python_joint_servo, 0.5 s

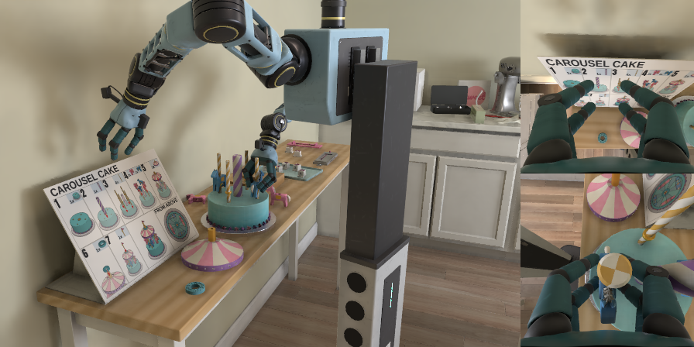R joints 69 38 -113 114 -103 32 -124, 302 10 994, -13 58 -81, 96 27 4, 19, tips 19 -17 131, 19 18 131, -19 15 130, -19 -15 130. L joints 40 122 -57 133 -102 42 -44, 385 458 1194, 48 13 -87, 26 -97 1, 34, tips 19 25 131, 19 -25 131, -19 -25 131, -19 25 131. Torso joints 914. Base. Camera -615 1147 1483, 59 -75 -29, -78 -62 0
right.servo_j([1.210, 0.672, -1.969, 1.981, -1.797, 0.564, -2.166])
right.gripper.move(0.019)
right.move_thumb(0.019, -0.017, 0.131)
right.move_index(0.019, 0.018, 0.131)
right.move_middle(-0.019, 0.015, 0.130)
right.move_ring(-0.019, -0.015, 0.130)
left.servo_j([0.698, 2.127, -0.989, 2.323, -1.786, 0.725, -0.774])
left.gripper.move(0.034)
left.move_thumb(0.019, 0.025, 0.131)
left.move_index(0.019, -0.025, 0.131)
left.move_middle(-0.019, -0.025, 0.131)
left.move_ring(-0.019, 0.025, 0.131)
torso.move(0.914)
base.move(0.000, 0.000, 0.000)

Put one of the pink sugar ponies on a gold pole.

right.gripper.move(0.027)
right.move_thumb(0.019, -0.021, 0.131)
right.move_index(0.019, 0.021, 0.131)
right.move_middle(-0.019, 0.021, 0.131)
right.move_ring(-0.019, -0.022, 0.131)
